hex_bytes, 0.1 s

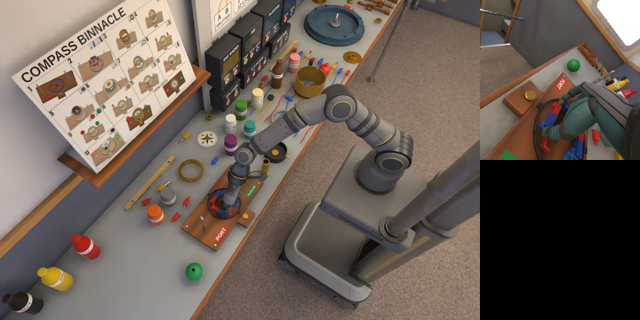R -13 1030 456, 1 100 -1, -54 0 -84, 33, tips 13 8 104, 13 70 105, 5 38 53. Base. Camera 1069, 1 85 53, 100 -1 0

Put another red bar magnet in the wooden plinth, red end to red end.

8008008008008008008428007DF80080083E8008007F3827800800800
